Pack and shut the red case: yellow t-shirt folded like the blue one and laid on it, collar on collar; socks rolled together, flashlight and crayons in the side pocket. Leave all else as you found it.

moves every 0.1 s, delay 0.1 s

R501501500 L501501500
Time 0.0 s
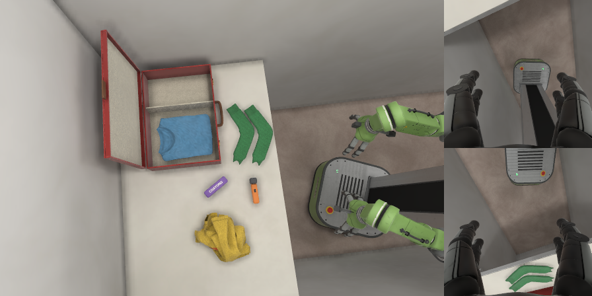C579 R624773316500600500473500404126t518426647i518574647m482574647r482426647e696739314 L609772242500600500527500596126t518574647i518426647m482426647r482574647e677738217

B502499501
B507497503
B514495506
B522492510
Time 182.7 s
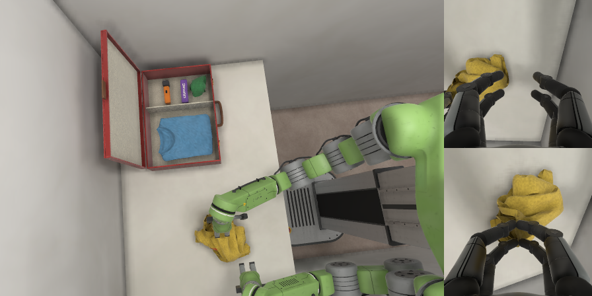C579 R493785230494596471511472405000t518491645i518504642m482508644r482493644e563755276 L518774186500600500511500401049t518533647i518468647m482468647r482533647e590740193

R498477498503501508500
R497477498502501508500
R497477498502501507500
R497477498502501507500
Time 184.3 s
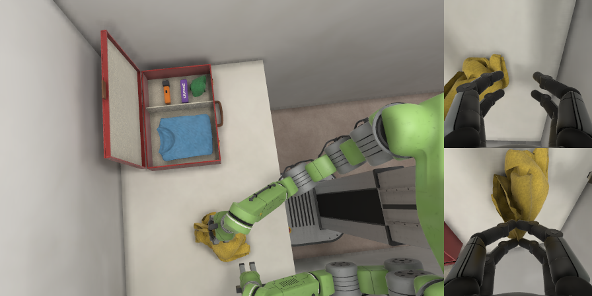C579 R489764228470593479513482403000t518491645i518504642m482508644r482493644e564751272 L518774186500600500511500401049t518533647i518468647m482468647r482533647e590740193

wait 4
R501499501 L501500501
R501494501e498493499 L501495501e499492500
R501487500e498485499 L501487500e499484500
R501479500e498478498 L501479500e498477500
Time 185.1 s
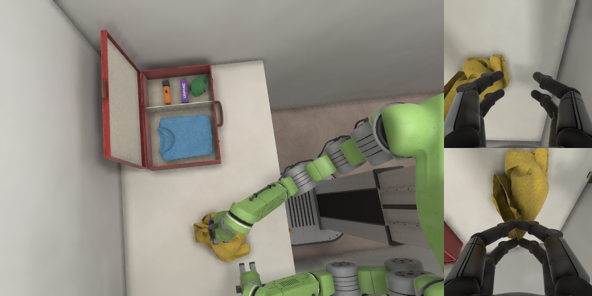C579 R489763228470593479513482403000t518491645i518504642m482508644r482493644e563750272 L518773186500600500511500401049t518533647i518468647m482468647r482533647e590739193

R501474500e497474498 L501474501e498473500
R501473501e497473498 L501473501e498472500
R501476501e498474499 L501476501e498473500
R501478501e499475499 L501478501e499475500
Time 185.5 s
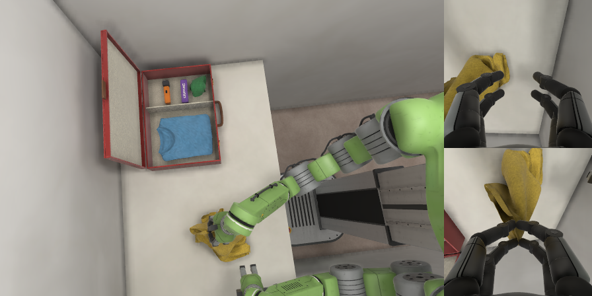C579 R489753228470593479513482403000t518491645i518504642m482508644r482493644e563741272 L518763186500600500511500401049t518533647i518468647m482468647r482533647e590729193

R501479501e499476499 L501479501e499476500
R501480501e499477499 L501480500e499477500
R501485501e500480500 L501486500e499481500
R501493500e500487500 L501493501e499489500
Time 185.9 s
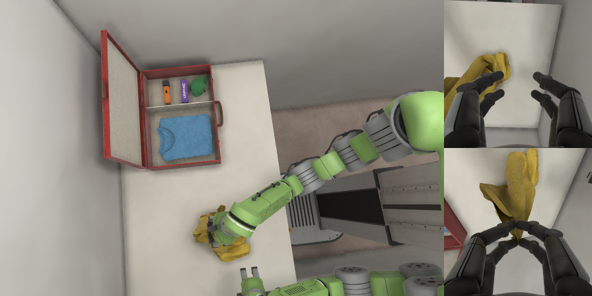C579 R489743228470593479513482403000t518491645i518504642m482508644r482493644e563731272 L518754186500600500511500401049t518533647i518468647m482468647r482533647e590720193

hold
hold
L501501500
hold
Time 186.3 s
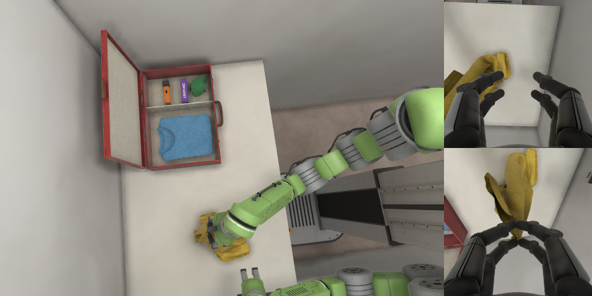C579 R489742228470593479513482403000t518491645i518504642m482508644r482493644e563728272 L518752186500600500511500401049t518533647i518468647m482468647r482533647e590718193

hold
hold
hold
hold
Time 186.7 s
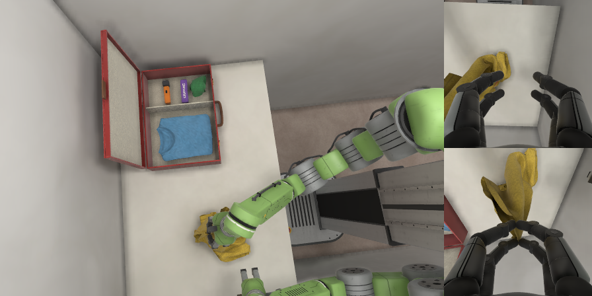C579 R489741228470593479513482403000t518491645i518504642m482508644r482493644e563728272 L518752186500600500511500401049t518533647i518468647m482468647r482533647e590718193

hold
hold
R501500501
hold
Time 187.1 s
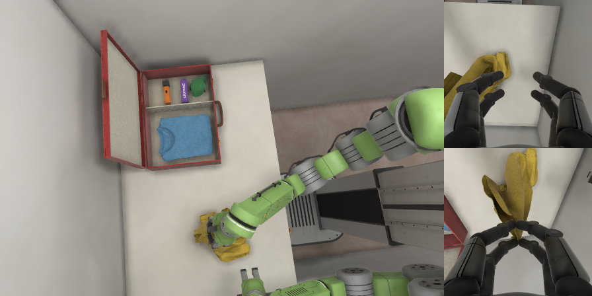C579 R489741228470593479513482403000t518491645i518504642m482508644r482493644e563728272 L518752186500600500511500401049t518533647i518468647m482468647r482533647e590718193

hold
hold
hold
hold
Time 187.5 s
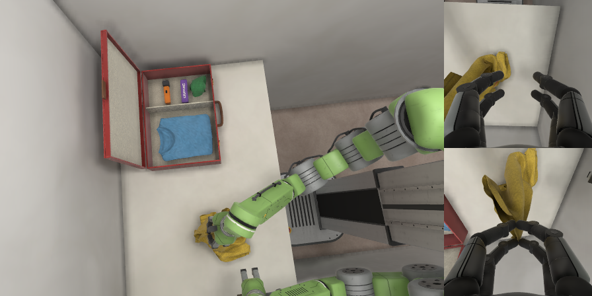C579 R489741228470593479513482403000t518491645i518504642m482508644r482493644e563728272 L518752186500600500511500401049t518533647i518468647m482468647r482533647e590718193

hold
hold
hold
hold
hold
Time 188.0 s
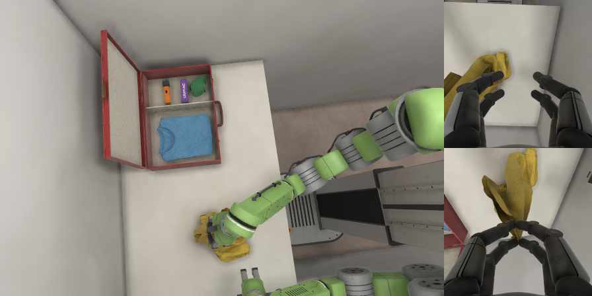C579 R489741228470593479513482403000t518491645i518504642m482508644r482493644e563728272 L518752186500600500511500401049t518533647i518468647m482468647r482533647e590718193

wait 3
R497490501500500504500 L501497504500501503500t500503500i500497500m500497500r500503500
R494479501499501507500 L502494506500503505500t500502500m500498500r500502500
R492473501499501508500 L503492508500503506500t500505500i500494500m500495500r500505500
R492473502499501508500 L503492508500503506500t500502500i500498500m500498500r500502500e508499502
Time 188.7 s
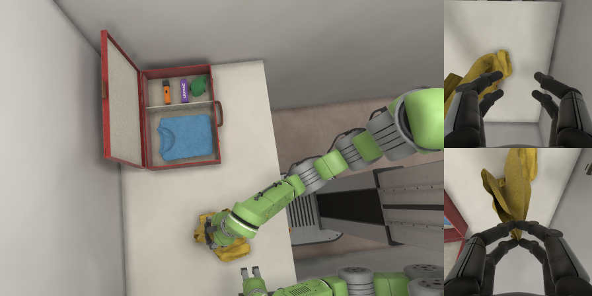C579 R487736228464591478514482403000t518491645i518504642m482508644r482493644e563727272 L518750187495600500509501400053t518535647i518466647m482466647r482534647e591719193

R492473502498500509500 L502492508499503506500t500505500i500494500m500494500r500506500e509498502
R492474501498500509500 L501493508499503506500t500502500i500498500m500498500r500502500
R491475501499501508500 L501493507500503506500t500506500i500494500m500494500r500506500
R491473501499501509500 L501492507500503506500t500502500i500498500m500498500r500502500
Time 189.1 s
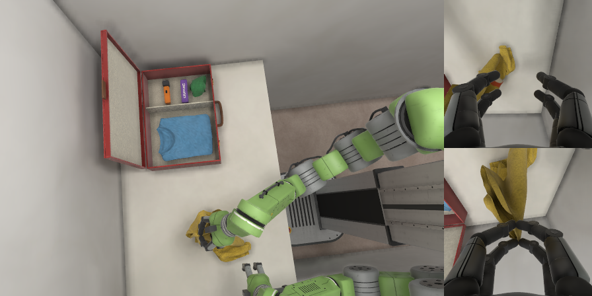C579 R483724228453585477516482403000t518491645i518504642m482508644r482493644e561725271 L518746190486599500505500400062t518539647i518461647m482462647r482539647e595719194

R492474501498501509500 L502492507500504506500t500506500i500494500m500493500r500507500
R492474501498501509500 L502493508500504506500t500502500i500497500m500497500r500503500
R492473502499501508500 L502493508500503506500t500506500i500493500m500493500r500507500e507501501
R492473502499500509500 L502492508500503506500t500503500i500497500m500497500r500503500e509498501
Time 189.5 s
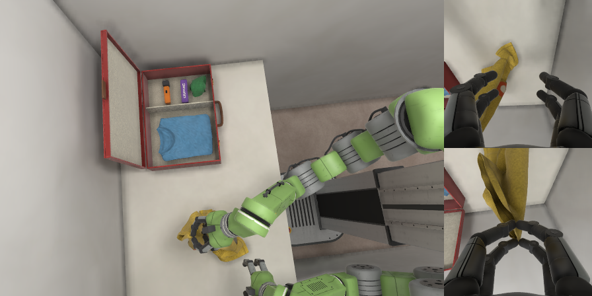C579 R478713228443578476516482403000t518491645i518504642m482508644r482493644e559723269 L518743193478597501499501400071t518544647i518457647m482456647r482544647e598722194

R492475502498500509500 L502492508500503506500t500506500i500494500m500494500r500506500
R491476502498501509500 L501492508500503506500t500503500i500497500m500497500r500503500
R491476502499500508500 L500492508500503507500t500506500i500494500m500494500r500506500
R490476502500499507500 L500492508500502506500t500503499i500497499m500497499r500503499
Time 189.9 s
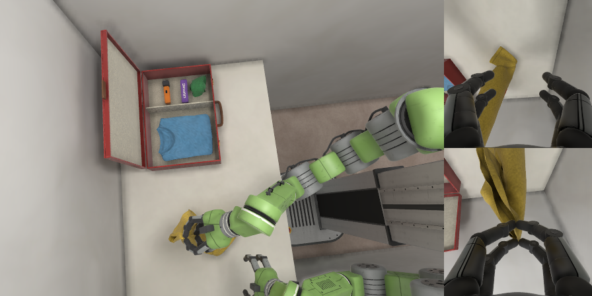C579 R474702229434571475518482403000t518491645i518504642m482508644r482493644e557720268 L518739196469595502495500400082t518549647i518451647m482451647r482549647e602722195

R490477503501499507500 L500491509500502506500t500505499i500494499m500494499r500506499
R489478504501499507500 L500490510501503506500t500502500i500498500m500498500r500502500
R490479504501499507500 L500490510501503506500t500505500i500494500m500494500r500506500
R490478504500499508500 L499490510501502506500t500501500i500499500m500499500r500501500
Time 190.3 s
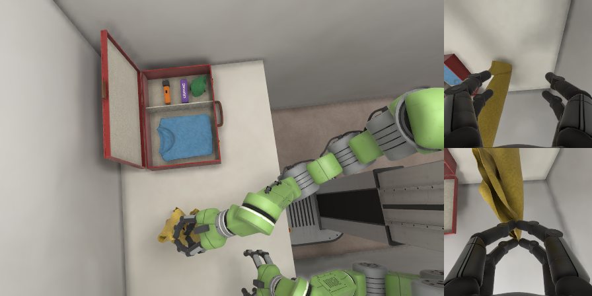C579 R469692230428564474521485403000t518491645i518504642m482508644r482493644e553717267 L517735200461592504491500400092t518554647i518446647m482446647r482554646e603724195

R490478503500499507500 L499491509501502506500t500505500i500495500m500495500r500505500
R490478503500499507500 L499491509501502506500t500501500i500499500m500499500r500501500
R490478503501499507500 L500490510501503506500t500506500i500493500m500493500r500507500
R490479504501499508500 L500490510501503506500t500501500i500498500m500498500r500501500
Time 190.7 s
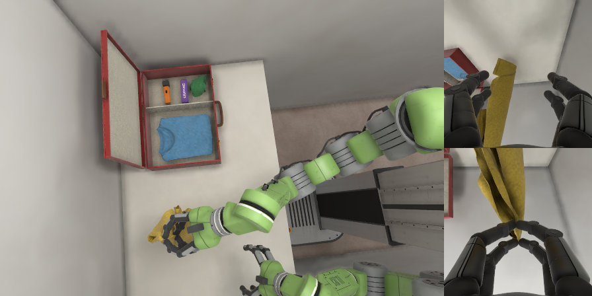C579 R464683231422557473524488404000t518491645i518504642m482508644r482493644e549713266 L516730203453588506488501401099t518558647i518443647m482443647r482557647e604726195

R489478504501499508500 L499490509501503506500t500506500i500493500m500494500r500506500
R489478504500499507500 L499491509501502506500t500501500i500499500m500499500r500501500
R490478503500499507500 L499491509501502505500t500507500i500494500m500494500r500507500
R490479503501499507500 L500491510500502506500t500501500i500499500m500498500r500502500
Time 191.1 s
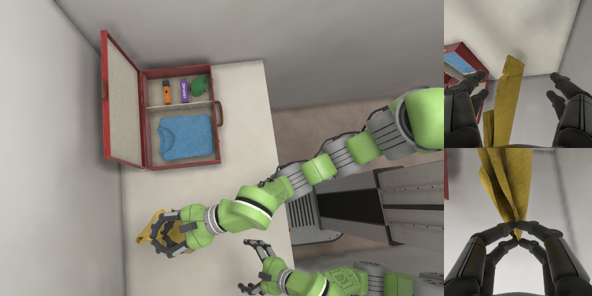C579 R459673232418550473526491404000t518491645i518504642m482508644r482493644e546710266 L515726207446584509485501401109t518562647i518438647m482438647r482562647e604727196

R490478503501499507500 L500491510500503506500t500506500i500494500m500493500r500507500
R490478504500499507500 L500491509501503506500t500501500i500499500m500498500r500501500
R490479504500498508500 L499490509501502506500t500507500i500493500m500494500r500506500
R491480503501499507500 L499491509501502505500m500496500
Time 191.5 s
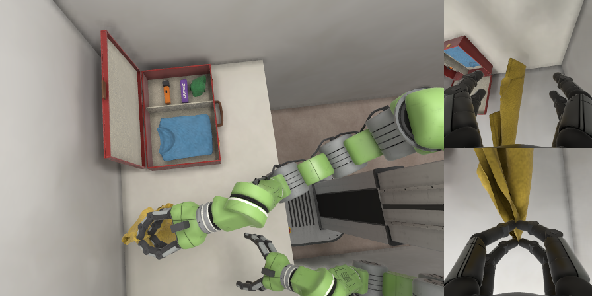C579 R454664233414542472529495404000t518491645i518504642m482508644r482493644e542706266 L514722211440579512481500402119t518567647i518433647m482432647r482568647e605728196

R495487502500499505500 L500494506501502504500r500504500
hold
hold
hold
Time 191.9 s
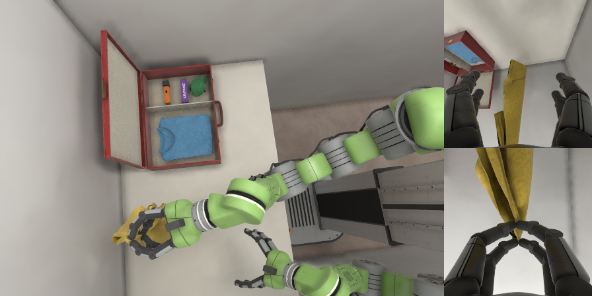C579 R451659234412537471530497405000t518491645i518504642m482508644r482493644e540704267 L514719213437576514479500402126t518572647i518428647m482428647r482572647e605729196

hold
hold
Rm500474485
L501502500
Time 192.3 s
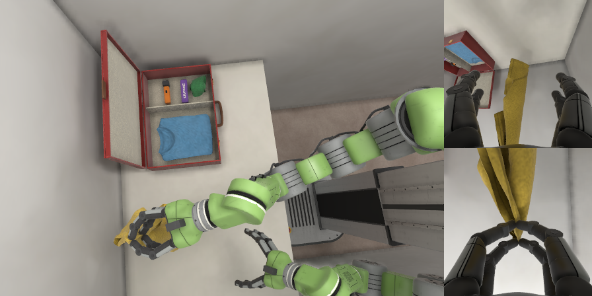C579 R451659234412537471530497405000t518491645i518504642m482508644r482493644e540704267 L514719213437576514479500402126t518572647i518428647m482428647r482572647e605729196

hold
hold
hold
hold
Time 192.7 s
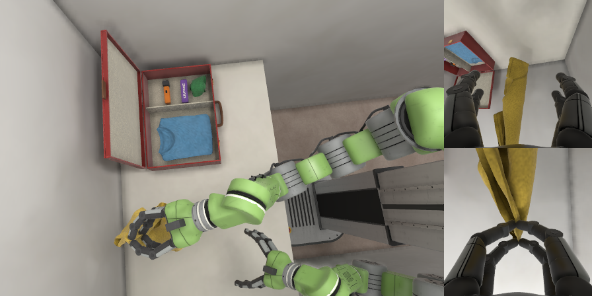C579 R451659234412537471530497405000t518491645i518504642m482508644r482493644e540704267 L514720213437576514479500402126t518572647i518428647m482428647r482572647e605730196

hold
hold
hold
hold
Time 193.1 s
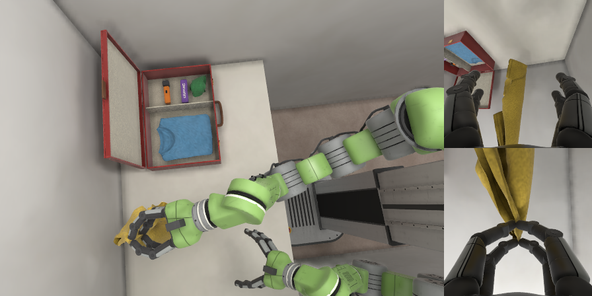C579 R451659234412537471530497405000t518491645i518504642m482508644r482493644e540704267 L514720213437576514479500402126t518572647i518428647m482428647r482572647e605730196

hold
hold
hold
hold
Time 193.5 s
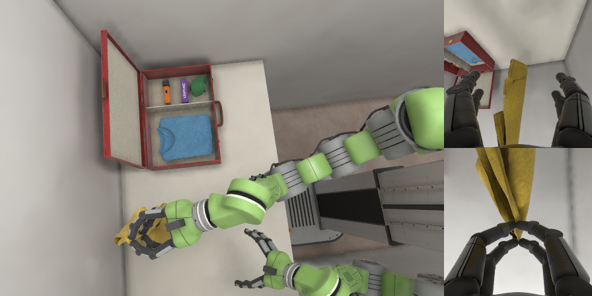C579 R451659234412537471530497405000t518491645i518504642m482508644r482493644e540704267 L514720213437576514479500402126t518572647i518428647m482428647r482572647e605730196

hold
hold
hold
hold
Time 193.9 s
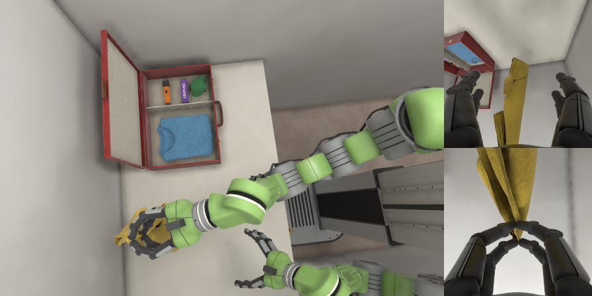C579 R451659234412537471530497405000t518491645i518504642m482508644r482493644e540704267 L514720213437576514479500402126t518572647i518428647m482428647r482572647e605730196

hold
hold
hold
hold
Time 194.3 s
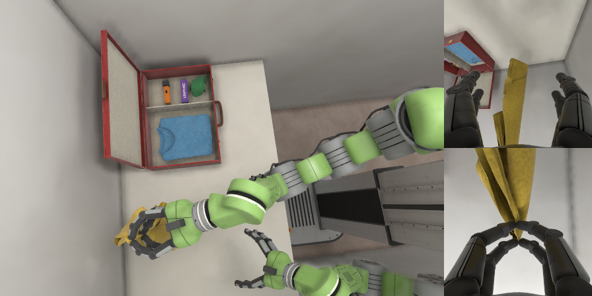C579 R451659234412537471530497405000t518491645i518504642m482508644r482493644e540704267 L514720213437576514479500402126t518572647i518428647m482428647r482572647e605730196

hold
hold
hold
hold
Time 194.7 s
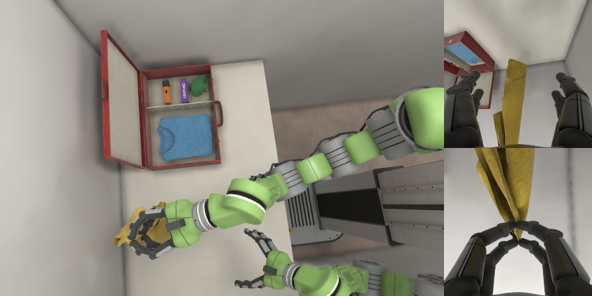C579 R451659234412537471530497405000t518491645i518504642m482508644r482493644e540704267 L514720213437576514479500402126t518572647i518428647m482428647r482572647e605730196

hold
hold
hold
hold
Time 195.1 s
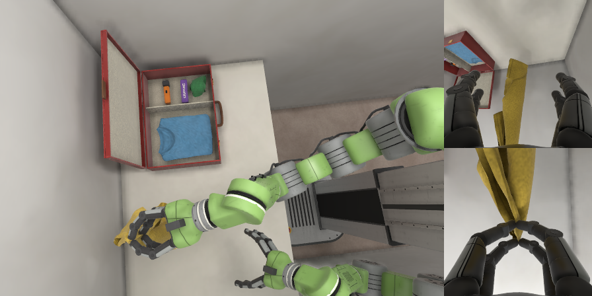C579 R451659234412537471530497405000t518491645i518504642m482508644r482493644e540704267 L514720213437576514479500402126t518572647i518428647m482428647r482572647e605730196

hold
hold
hold
hold
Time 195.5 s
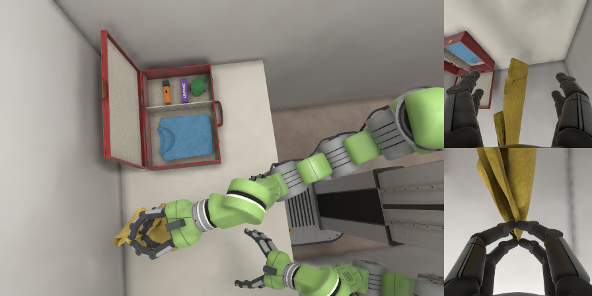C579 R451659234412537471530497405000t518491645i518504642m482508644r482493644e540704267 L514720213437576514479500402126t518572647i518428647m482428647r482572647e605730196

hold
hold
hold
hold
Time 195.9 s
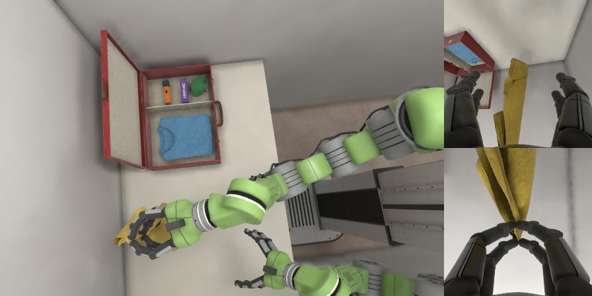C579 R451659234412537471530497405000t518491645i518504642m482508644r482493644e540704267 L514720213437576514479500402126t518572647i518428647m482428647r482572647e605730196

hold
hold
hold
hold
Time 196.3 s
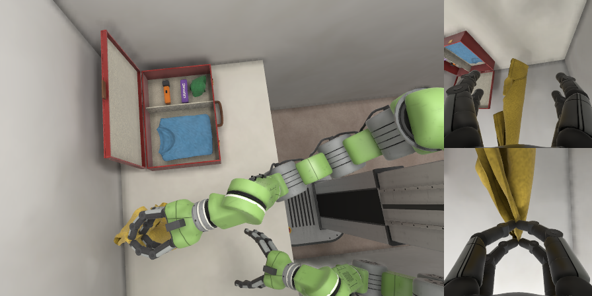C579 R451659234412537471530497405000t518491645i518504642m482508644r482493644e540704267 L514720213437576514479500402126t518572647i518428647m482428647r482572647e605730196

hold
hold
hold
hold
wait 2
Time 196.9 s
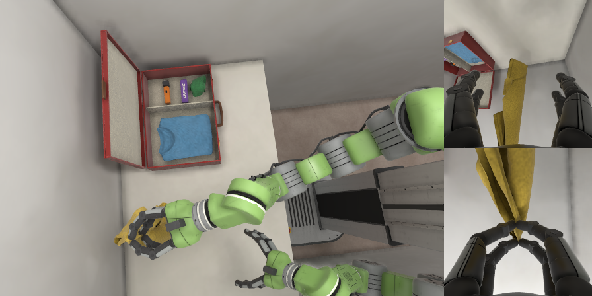C579 R451659234412537471530497405000t518491645i518504642m482508644r482493644e540704267 L514720213437576514479500402126t518572647i518428647m482428647r482572647e605730196

hold
hold
hold
hold
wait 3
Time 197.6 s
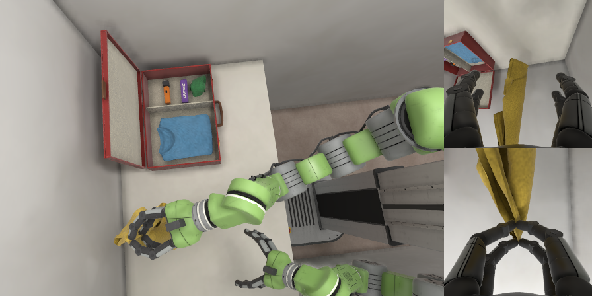C579 R451659234412537471530497405000t518491645i518504642m482508644r482493644e540704267 L514720213437576514479500402126t518572647i518428647m482428647r482572647e605730196

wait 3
R502500504 L496508494499503499500
R503500508500499500500 L491516487499506497500
R504501510501498500500 L488519484499508497500
R504501510501497500500 L488520484499508497500
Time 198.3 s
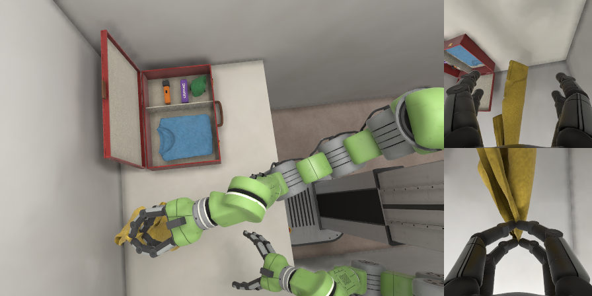C579 R452659235412537470531497405000t518491645i518504642m482508644r482493644e540705268 L512723210439578516475500403126t518572647i518428647m482428647r482572647e604730196

R504500509 L488520484498508497500
R504499510500498500500 L488519484498508497500
R505500509 L488519484499508497500
R504500510500498500500 L488519485499508497500
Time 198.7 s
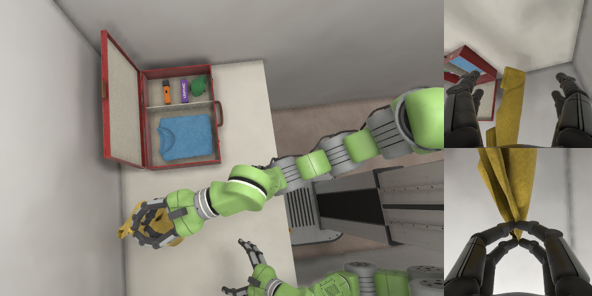C579 R453659239413537468534498406000t518491645i518504642m482508644r482493644e540705271 L506731203445581521463499407126t518572647i518428647m482428647r482572647e600731194

R504501509500498500500 L489519486499508497500
R504500509500498500500 L488518487498507498500
R504500510500498500500 L487517489498507498500
R504500510500498500500 L487516492498508498500
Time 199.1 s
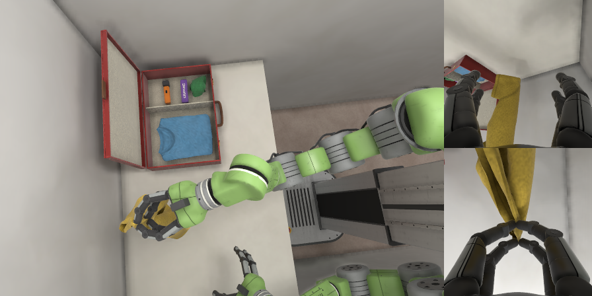C579 R454659242414537466536498407000t518491645i518504642m482508644r482493644e540706274 L501739197452584526453500412126t518572647i518428647m482428647r482572647e594730192

R504501510500498500500 L488515495497508498500
R504500510500498500500 L487514496497508498500
R504500509500498500500 L487514496497507498500
R504500509499498500500 L487514496497507498500
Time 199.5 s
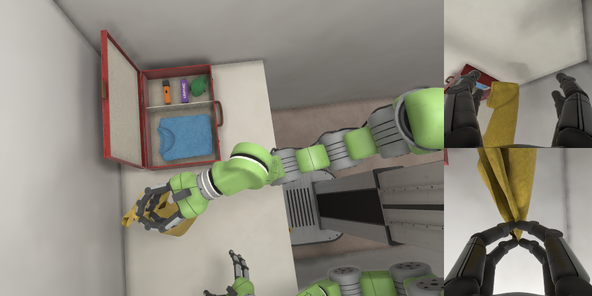C579 R455659246415538463539498408000t518491645i518504642m482508644r482493644e539706277 L495745195458586529442499418126t518572647i518428647m482428647r482572647e588729190

R504501509500498500500 L487515496497507498500
R504500509500498500500 L487514497498508498500
R504500510500498500500 L487514497498508498500
R504500509500498500500 L488513497498507498500
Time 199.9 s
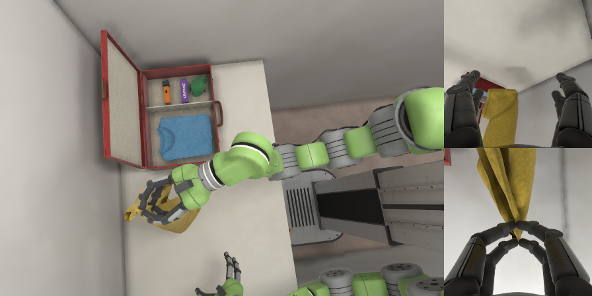C579 R456659250416538461541497409000t518491645i518504642m482508644r482493644e539707281 L489751193464589530434499425126t518572647i518428647m482428647r482572647e581727188

L493509498498504499500
R502500502
hold
hold
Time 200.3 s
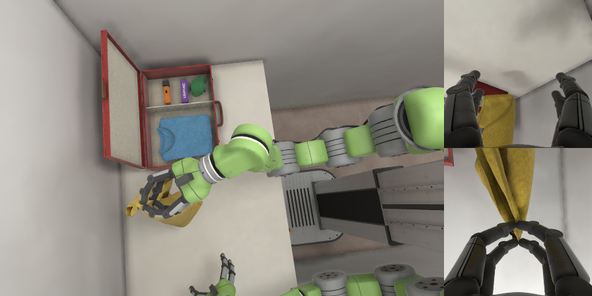C579 R456659252417538459543497410000t518491645i518504642m482508644r482493644e539707283 L485755192468590530429499430126t518572647i518428647m482428647r482572647e577726188

hold
hold
hold
hold
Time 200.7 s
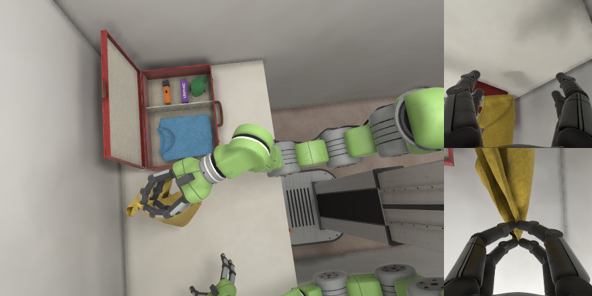C579 R457659252417538459543497410000t518491645i518504642m482508644r482493644e539707283 L486754192468590530429498430126t518572647i518428647m482428647r482572647e577726188

hold
hold
hold
hold
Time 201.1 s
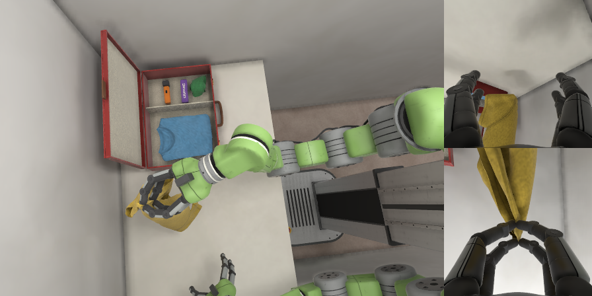C579 R457659252417538459543497410000t518491645i518504642m482508644r482493644e539707283 L486754192468590530429498430126t518572647i518428647m482428647r482572647e577726188

hold
hold
hold
hold
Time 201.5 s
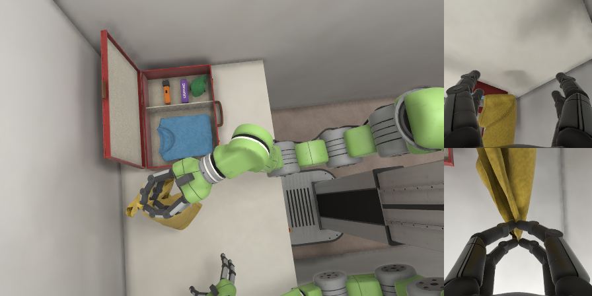C579 R457659252417538459543497410000t518491645i518504642m482508644r482493644e539707283 L486754192468590530429498430126t518572647i518428647m482428647r482572647e577726188

hold
hold
hold
hold
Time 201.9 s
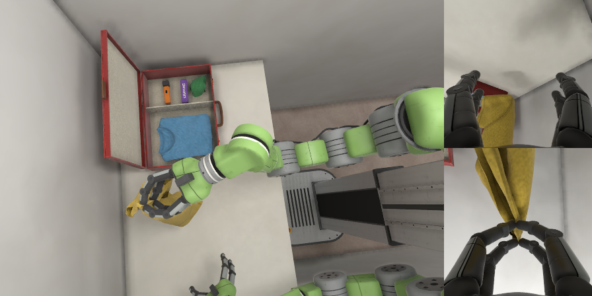C579 R457659252417538459543497410000t518491645i518504642m482508644r482493644e539707283 L486754192468590530429498430126t518572647i518428647m482428647r482572647e577726188

hold
hold
hold
hold
